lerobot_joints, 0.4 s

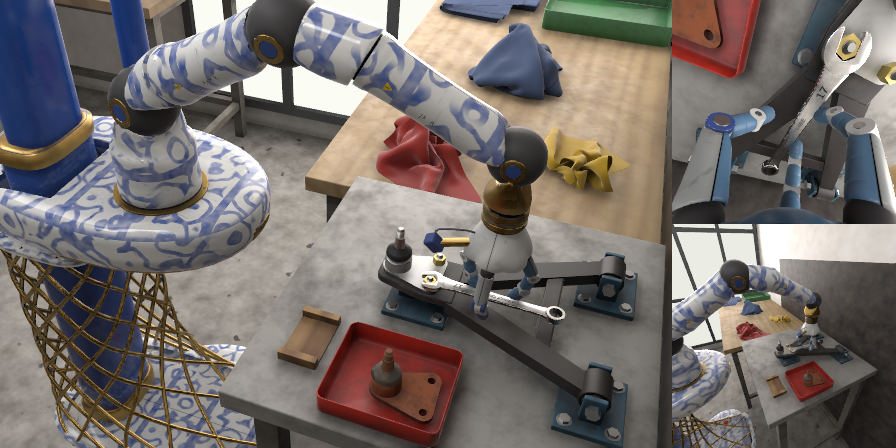R joints 15 51 17 70 -15 62 -79, 637 -51 73, -1 0 -100, 13 99 0, 56, tips 0 -21 145, 28 32 147, -28 36 147. Torso joints 520. Base. Camera 691 -813 801, -28 73 -62, 93 36 0
{"j1.pos": 14.9, "j2.pos": 50.8, "j3.pos": 17.3, "j4.pos": 69.5, "j5.pos": -14.9, "j6.pos": 62.1, "j7.pos": -79.3, "grip.pos": 39, "thumb_x.pos": 0.0, "thumb_y.pos": -20.7, "thumb_z.pos": 145.3, "index_x.pos": 27.5, "index_y.pos": 31.8, "index_z.pos": 147.1, "middle_x.pos": -27.7, "middle_y.pos": 35.7, "middle_z.pos": 147.0, "t1.pos": 520.0, "forward.pos": 0.0, "left.pos": 0.0, "turn_left.pos": 0.0}

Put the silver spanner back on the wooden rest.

{"j1.pos": 15.9, "j2.pos": 50.8, "j3.pos": 16.3, "j4.pos": 69.4, "j5.pos": -14.8, "j6.pos": 62.3, "j7.pos": -78.0, "grip.pos": 29, "thumb_x.pos": 0.0, "thumb_y.pos": -20.8, "thumb_z.pos": 145.3, "index_x.pos": 25.4, "index_y.pos": 13.6, "index_z.pos": 146.2, "middle_x.pos": -27.2, "middle_y.pos": 14.5, "middle_z.pos": 146.8, "t1.pos": 520.0, "forward.pos": 0.0, "left.pos": 0.0, "turn_left.pos": 0.0}
